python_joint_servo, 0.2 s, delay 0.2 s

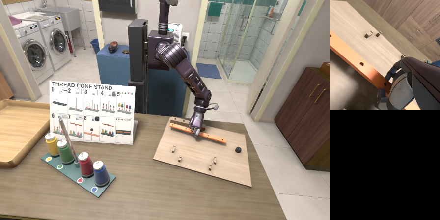R joints -17 113 -28 113 -116 66 -37, 286 -516 881, 0 0 -100, -26 -97 0, 10, tips 15 23 91, 15 55 91, 5 37 54, -8 34 49, -18 33 44. Torso joints 648. Base. Camera 108 -1162 1516, 0 79 -61, 100 5 7
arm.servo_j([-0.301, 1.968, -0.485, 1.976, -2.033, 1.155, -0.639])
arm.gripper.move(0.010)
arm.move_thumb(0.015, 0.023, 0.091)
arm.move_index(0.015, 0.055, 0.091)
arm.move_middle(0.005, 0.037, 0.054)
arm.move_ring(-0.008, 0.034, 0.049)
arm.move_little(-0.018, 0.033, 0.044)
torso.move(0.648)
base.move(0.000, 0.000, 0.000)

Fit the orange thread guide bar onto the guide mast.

arm.servo_j([-0.304, 1.966, -0.477, 1.977, -2.032, 1.160, -0.637])
arm.gripper.move(0.000)
arm.move_thumb(0.015, 0.028, 0.088)
arm.move_index(0.016, 0.048, 0.089)
arm.move_middle(0.005, 0.038, 0.053)
arm.move_ring(-0.009, 0.035, 0.048)
arm.move_little(-0.018, 0.035, 0.042)
